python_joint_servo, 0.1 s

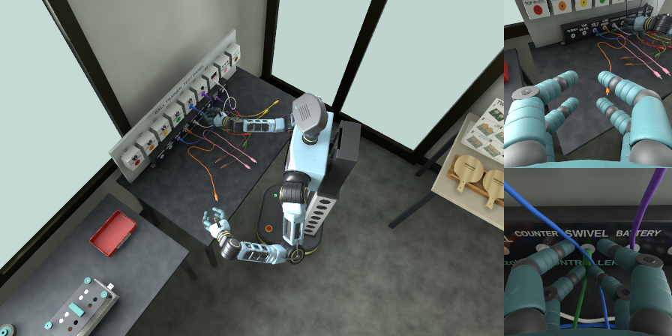R joints 7 13 -17 93 -44 -44 152, 620 -280 67, 89 -34 -29, -36 -93 -1, 24, tips 19 -22 131, 19 18 131, -19 7 132, -19 -10 133. L joints -19 38 48 119 104 -85 41, 402 359 254, 59 -69 -42, -76 -65 0, 22, tips 19 19 131, 19 -19 131, -19 -19 131, -19 19 131. Torso joints 664. Base. Camera 154 834 1731, 8 -45 -89, -98 -22 3
right.servo_j([0.120, 0.224, -0.292, 1.620, -0.763, -0.763, 2.659])
right.gripper.move(0.024)
right.move_thumb(0.019, -0.022, 0.131)
right.move_index(0.019, 0.018, 0.131)
right.move_middle(-0.019, 0.007, 0.132)
right.move_ring(-0.019, -0.010, 0.133)
left.servo_j([-0.328, 0.669, 0.842, 2.078, 1.822, -1.480, 0.718])
left.gripper.move(0.022)
left.move_thumb(0.019, 0.019, 0.131)
left.move_index(0.019, -0.019, 0.131)
left.move_middle(-0.019, -0.019, 0.131)
left.move_ring(-0.019, 0.019, 0.131)
torso.move(0.664)
base.move(0.000, 0.000, 0.000)

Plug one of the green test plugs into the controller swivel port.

right.servo_j([0.126, 0.223, -0.291, 1.610, -0.767, -0.757, 2.664])
right.move_middle(-0.019, -0.010, 0.124)
right.move_ring(-0.019, 0.008, 0.124)
left.servo_j([-0.327, 0.670, 0.840, 2.077, 1.821, -1.479, 0.718])
left.move_index(0.019, -0.020, 0.131)
left.move_ring(-0.019, 0.020, 0.131)
